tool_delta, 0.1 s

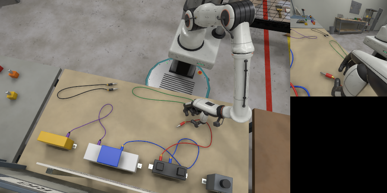R 240 1023 339, -37 90 -23, -52 0 85, 14, tips 24 42 154, 25 92 157, 9 62 105, -14 57 94, -31 55 85. Base. Camera 1875, -1 90 43, 100 1 0

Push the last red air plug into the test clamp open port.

R512500516501500499501t500500500i500500500m500500500r500500500l500500500 B500500500
